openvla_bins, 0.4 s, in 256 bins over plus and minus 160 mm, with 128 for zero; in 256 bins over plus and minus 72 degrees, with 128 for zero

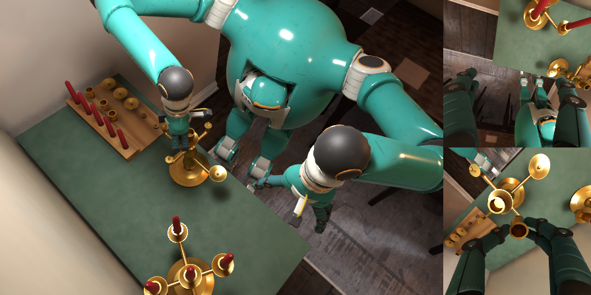R -118 -24 816, -10 46 88, 19 88 -44, 20, tips 0 -18 145, 12 19 146, -12 19 146. L 139 116 605, -10 47 88, -85 -50 17, 126, tips 0 75 145, 12 -74 147, -12 -74 147. Base. Camera 1014, 10 -47 -88

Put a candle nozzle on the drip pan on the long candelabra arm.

187 164 141 130 116 105 11 128 128 128 128 128 128 128 128 128 128 128 128 128 128 128 255 128 128 128 128 128 128 128 128 128 128 128 128
